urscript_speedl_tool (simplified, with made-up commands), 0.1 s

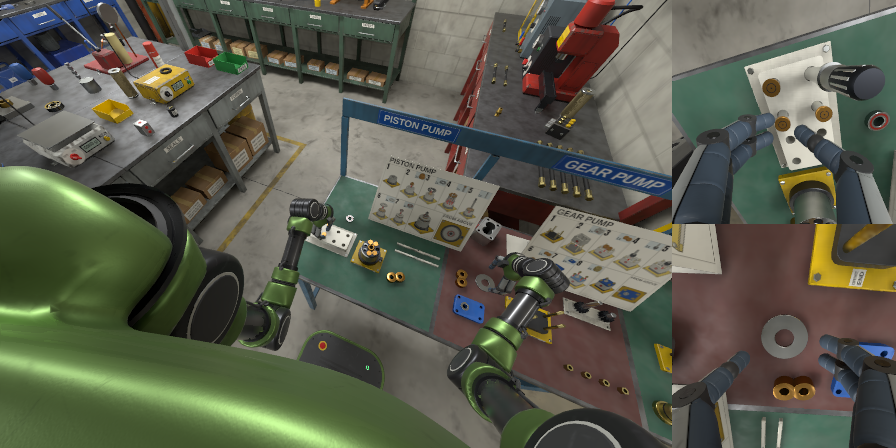R 591 819 276, 0 100 0, -24 0 -97, 76, tips 0 -47 145, 12 47 147, -12 46 147. L -49 804 468, 0 100 0, 70 0 71, 21, tips 0 20 145, 12 -19 146, -12 -19 147. Base. Camera 1700, 0 85 53, 100 0 0

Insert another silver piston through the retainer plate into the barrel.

right: speedl(in_tool([0.000, 0.000, 0.000, 0.00, 0.00, 0.00]), a=5)
right: rq_move(102)
right: set_thumb([0.000, 0.000, 0.000])
right: set_index([0.000, 0.000, 0.000])
right: set_middle([0.000, 0.000, 0.000])
left: speedl(in_tool([0.000, 0.000, 0.000, 0.00, 0.00, 0.00]), a=5)
left: rq_move(210)
left: set_thumb([0.000, 0.000, 0.000])
left: set_index([0.000, 0.000, 0.000])
left: set_middle([0.000, 0.000, 0.000])
set_base([0.000, 0.000, 0.00])
